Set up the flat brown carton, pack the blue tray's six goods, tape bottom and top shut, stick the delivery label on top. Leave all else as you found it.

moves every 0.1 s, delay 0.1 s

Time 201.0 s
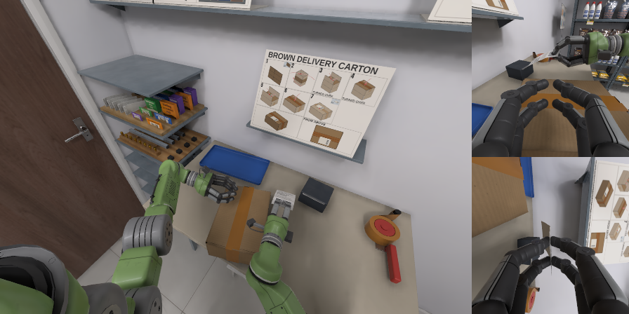C543 R536646343536519591507402518000t518495646i518505647m482506645r482496646e555646222 L496652361594525476475500403006t519511646i518489647m482489647r482511647e446615302

R450501483495491502500
R454511485494492502500
R471510491496495502500
R489504496
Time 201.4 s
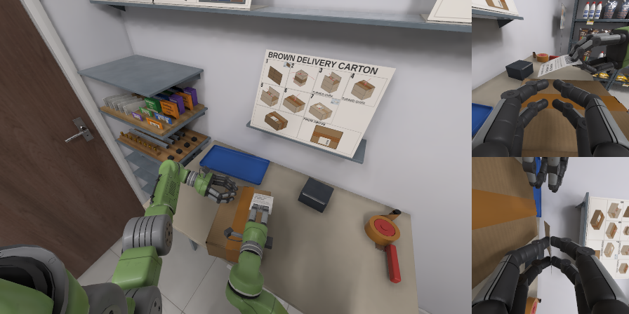C543 R516647337524526593506404526000t518495646i518505647m482506645r482496646e555646225 L496652361594525476475500403006t519511646i518489647m482489647r482511647e446615302

hold
R501500499
R501501499 L502499498
R501507500499500500500 L505500499
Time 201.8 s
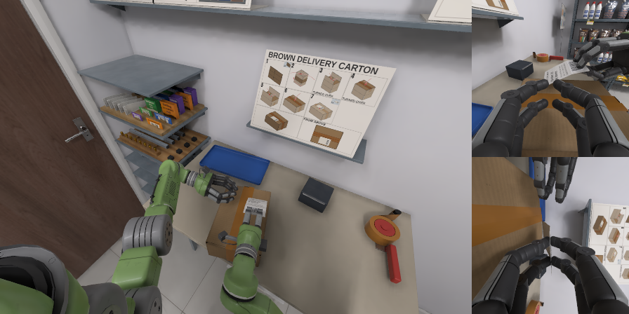C543 R515648337523527593507404526000t518495646i518505647m482506645r482496646e554646225 L496652361594525476475500403006t519511646i518489647m482489647r482511647e446615302

R501514500 L508502499500500501500
R501518500499500500500 L510502499
R501518500498500501500 L512502498
R500514498493500502500 L517502496
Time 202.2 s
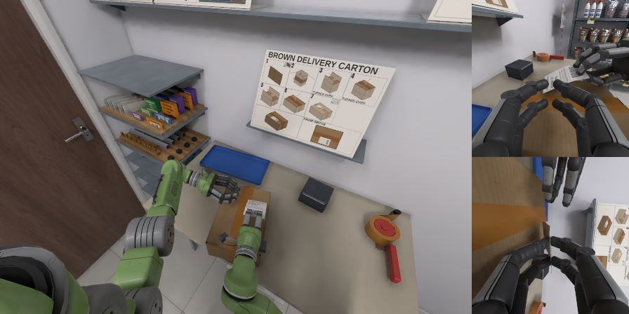C543 R515654337523529593507404528000t518495646i518505647m482506645r482496646e555646225 L499652361594526476475500403006t519511646i518489647m482489647r482511647e448616301

R500509495487500503500 L522503493
R499505493483500504500 L527504491
R499505493483500505500 L531506489
R499503495488500503500 L532509488
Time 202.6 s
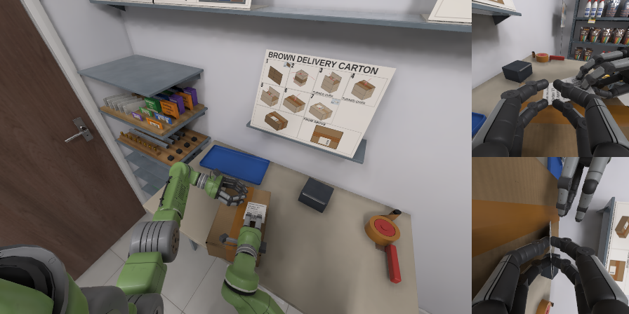C543 R515658335521546586512411545000t518495646i518505647m482506645r482496646e552645227 L509654358594526476475500403006t519511646i518489647m482489647r482511647e452619298

Rt500524484r500531479 L528513489
L517514492
L506513496
L501513498
